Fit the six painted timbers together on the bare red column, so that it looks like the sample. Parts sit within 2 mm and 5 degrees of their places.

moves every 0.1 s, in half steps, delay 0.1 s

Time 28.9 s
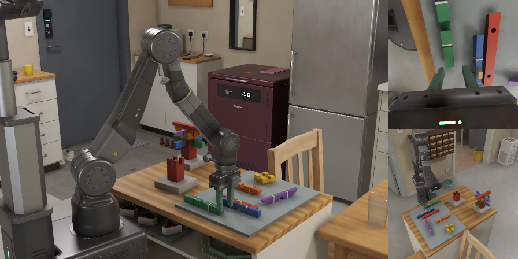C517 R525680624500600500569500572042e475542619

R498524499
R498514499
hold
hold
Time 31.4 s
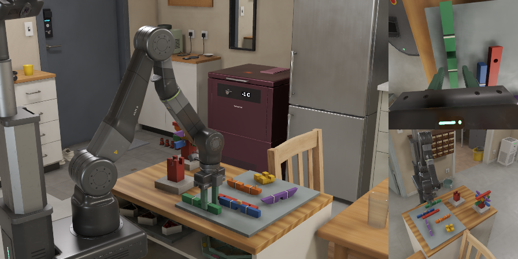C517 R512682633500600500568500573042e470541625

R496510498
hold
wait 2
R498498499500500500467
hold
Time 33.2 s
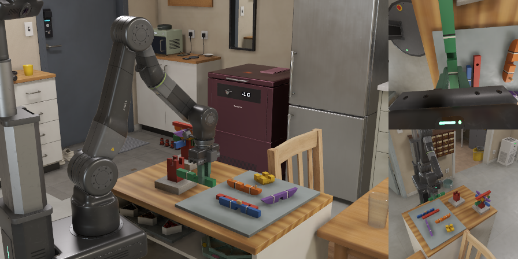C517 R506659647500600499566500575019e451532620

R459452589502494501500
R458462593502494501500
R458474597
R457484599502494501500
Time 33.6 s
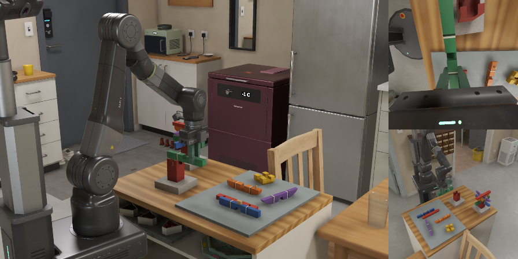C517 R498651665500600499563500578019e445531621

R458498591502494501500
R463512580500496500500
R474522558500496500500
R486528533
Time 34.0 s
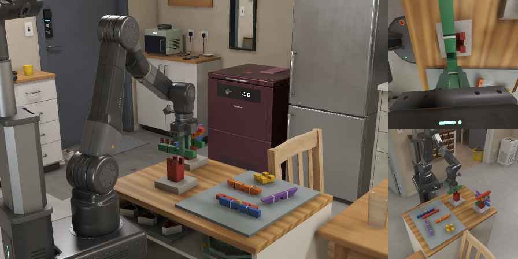C517 R489653685501600499560500580019e442534632

R495522511
R497510501502500501500
hold
hold
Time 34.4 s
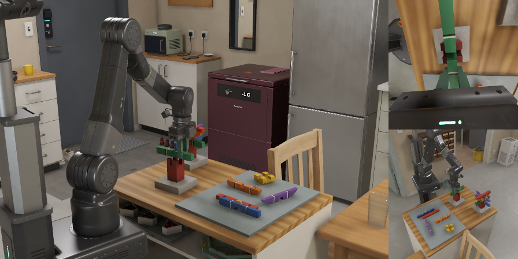C517 R488656687500600500560500580019e443535635

hold
hold
hold
R502498496
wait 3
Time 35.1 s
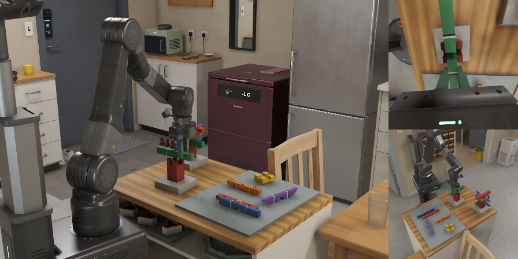C517 R489656686500600500560500580019e443535634

R499500497
R501504498
R501508498
R501510498
R499510497
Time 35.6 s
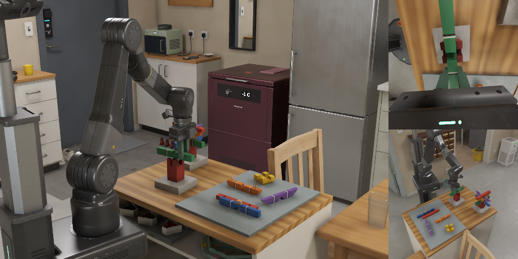C517 R489657686500600500560500580019e444535635

R499510497
R499510497
R499510497
R499510497
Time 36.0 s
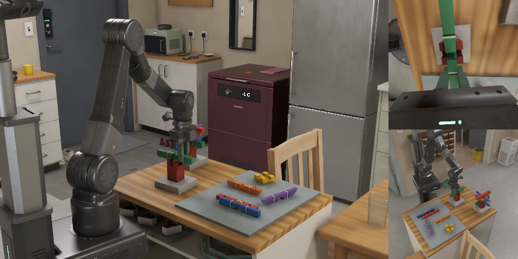C517 R489659686500600500560500580019e445536637

R499510497
R499510497
R499510497
R499510497
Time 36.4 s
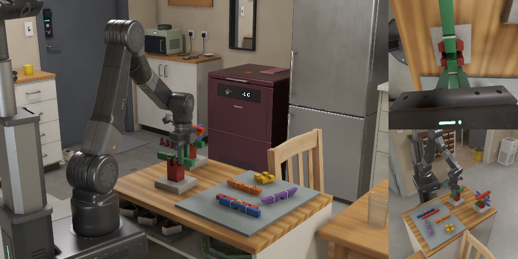C517 R489662686500600500560500580019e445537638

R499508497
hold
hold
R499500497500500500513
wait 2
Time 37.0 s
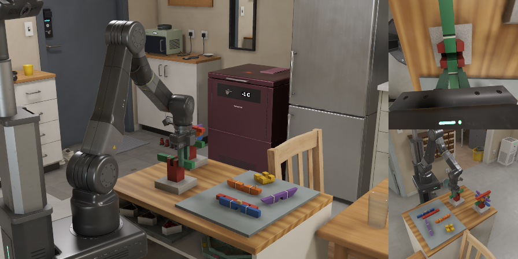C517 R489664686500600500560500580019e446538639

hold
hold
hold
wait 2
R505478493
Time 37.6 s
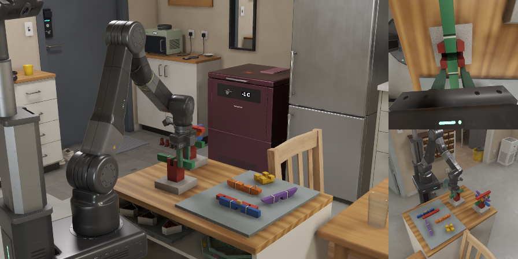C517 R489664686500600500560500580032e446538639

R512460486
R532452464500502500500
R553458440500504500500
R567470426
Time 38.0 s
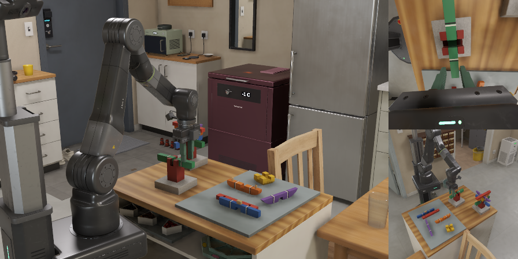C517 R494656681500600500560500580032e445535634

R572484419500504500504
R575496418
R575504418498504499500
R575510418
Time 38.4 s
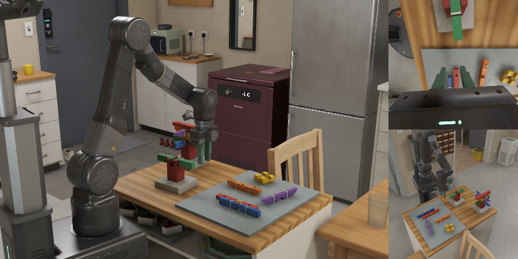C517 R510653664500600500562500578032e451534626

R573514417500504500500
R572516419501504498500
R574520420
R571526421498502499500
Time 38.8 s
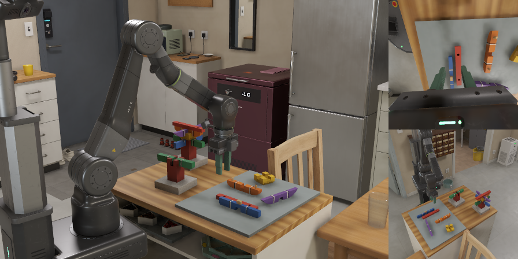C517 R527657646500600501565500576036e461536622

R571530421498504499500
R568534424
R565538427499504497500
R556542438
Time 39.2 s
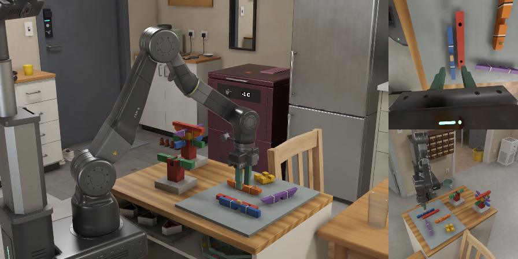C517 R544665628500600500567500575036e477543618

R541544452500502500500
R525540471
R511532485
R502518496
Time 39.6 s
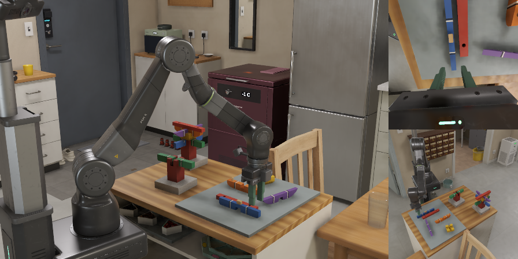C517 R551673621499600500567500574036e485548616

hold
hold
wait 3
R497498501
R497498503
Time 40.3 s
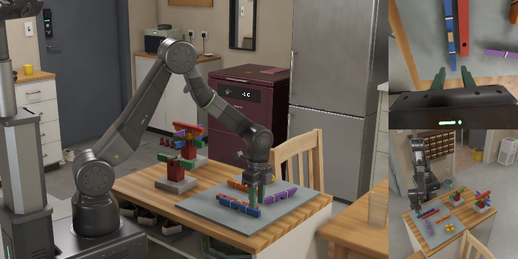C517 R551675621500600500567500574036e487549616

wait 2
R498498499
R498500499
R498510499
R498524499
